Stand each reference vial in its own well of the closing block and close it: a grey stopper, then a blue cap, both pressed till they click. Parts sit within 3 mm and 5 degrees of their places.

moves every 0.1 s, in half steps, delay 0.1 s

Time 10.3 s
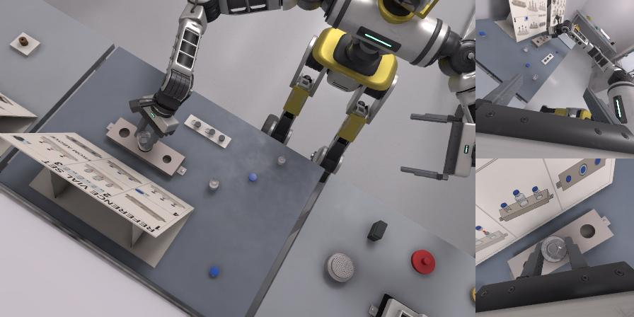C567 R463759362457582464436500577038e502717452 L619690340416545531515464592110e704722344

R501526498
R500528500
R500518500
hold
hold
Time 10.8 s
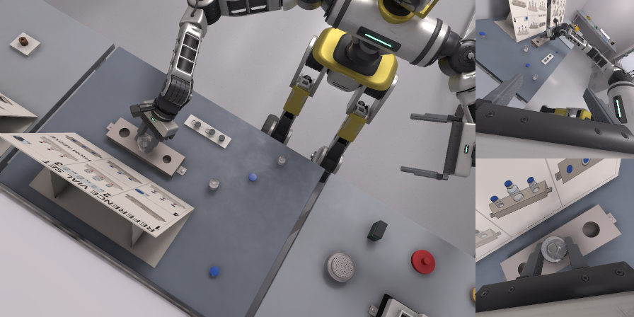C567 R463764361456582464436500577038e503718452 L619690340416545531515464592110e704722344

hold
R499502502500500500516
hold
R500500500
hold
R504486501500498500500
R510462508500492500500
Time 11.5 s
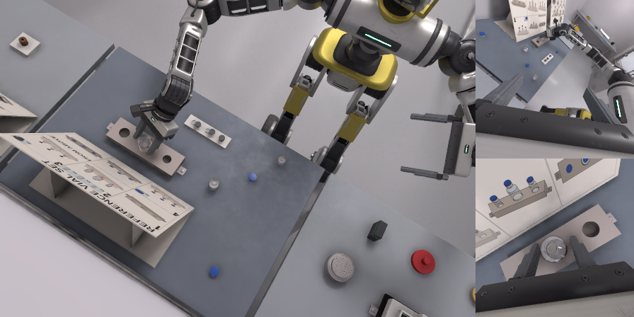C567 R463764362457582464436500577054e503718452 L619690340416545531515464592110e704722344

R519436511500488500500
R527416514500484500500
R536406513500482500496
R545408510503482499500
R563426504503482499500
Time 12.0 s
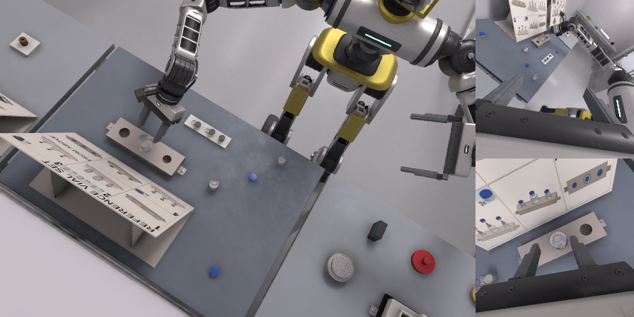C567 R470743365462582458426500568050e501711458 L619690340416545531515464592110e704722344

R582452496501482498500
R596476492500482500500
R601492490500482500500
R604502489501482498500
R604506489503482499500
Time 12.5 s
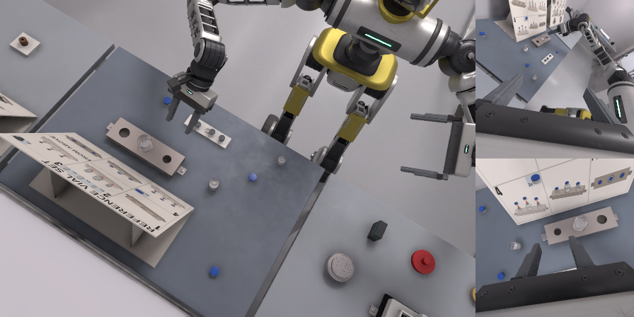C567 R494734363469583453416500554050e501710457 L619690340416545531515464592110e704722344

R605510491503480499500
R603512491501480498500e501506473
R603514491501482498500
R603512491500482500500
R603516491500482500500
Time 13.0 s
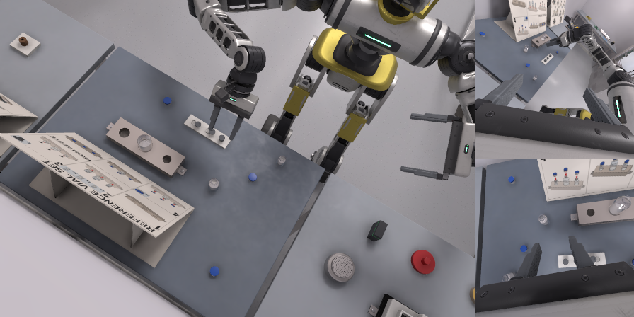C567 R523737361478583449408500538050e502713448 L619690340416545531515464592110e704722344

R603520491501482498500
R603522491501480498500
R601526492502480501500
R596536492502482501500
R588550492501482498500
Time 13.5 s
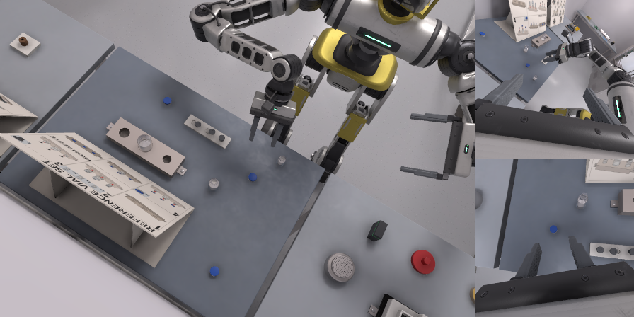C567 R551743358488584447402499521050e507720432 L619690340416545531515464592110e704722344

R570558494501484498500
R548556496501486498500
R526542499500490500500
R511520500
hold
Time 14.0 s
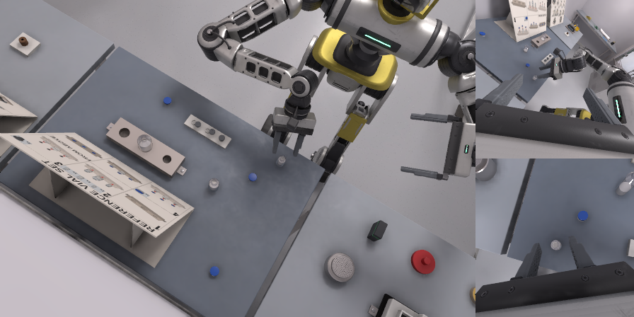C567 R565756357494584446400500509050e511727428 L619690340416545531515464592110e704722344

hold
hold
R499524491500500500494
R499548485500500500481
R500552487
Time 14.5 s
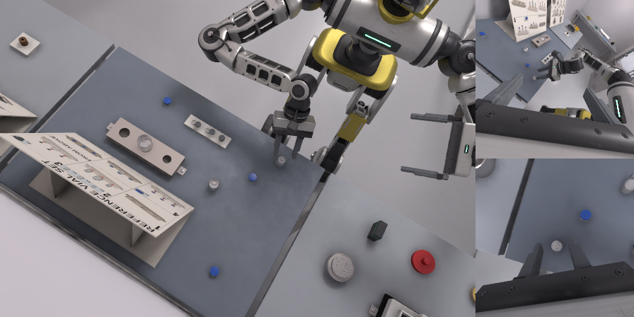C567 R565763355495584446400500509031e512729428 L619690340416545531515464592110e704722344

R501540496
R500522500
hold
hold
R500498500500498500487
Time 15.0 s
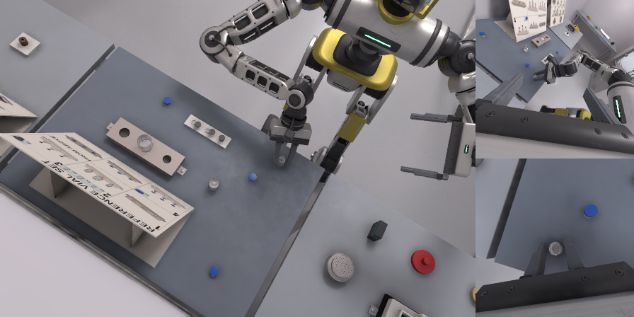C567 R565767355495584446400500509031e513732429 L619690340416545531515464592110e704722344

hold
R500500500
hold
R500500500500502500494
hold
hold
